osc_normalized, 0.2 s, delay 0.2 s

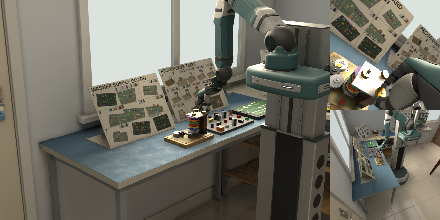R -5 -425 916, 0 0 -100, -19 -98 0, 9, tips 15 29 124, 15 63 125, 7 43 67. Base. Camera 1664 1004 1625, -67 -68 -31, -71 70 -1

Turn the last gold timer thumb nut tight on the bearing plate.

[0.000, 0.000, 0.000, 0.000, 0.000, 0.000, 0.67, -0.020, -0.084, 0.012, 0.000, 0.080, 0.013, 0.000, 0.000, 0.013, 0.000, 0.000, 0.000]
